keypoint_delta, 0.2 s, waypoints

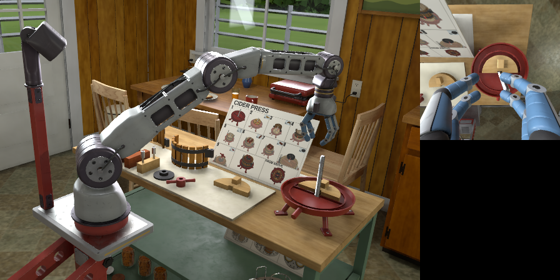R 389 495 1348, 1 100 1, 78 0 -63, 36, tips 18 -26 147, 18 26 146, -18 26 146, -18 -26 146. Base. Camera 759, 2 36 93, 100 -4 0

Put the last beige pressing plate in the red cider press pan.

R443508516496501502503501497t500500500i500500500m500500501r500500500 B500500500
